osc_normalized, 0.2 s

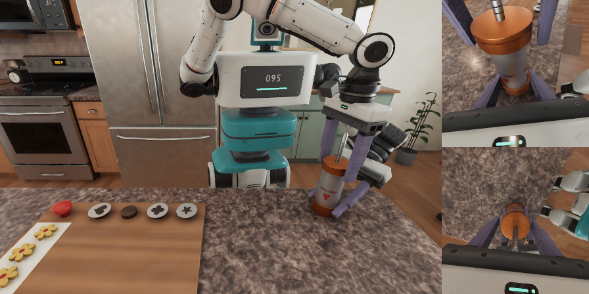R 402 80 137, 0 0 -100, -100 -6 0, 78. L 403 77 21, 23 -76 -60, -96 -29 0, 65. Base. Camera 783 -273 411, -88 15 -45, 17 99 0

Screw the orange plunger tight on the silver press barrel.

[-0.001, 0.000, 0.001, -0.002, 0.000, 0.656, -0.22, 0.000, 0.000, 0.000, 0.000, 0.000, 0.000, 0.14, 0.000, 0.000, 0.000]
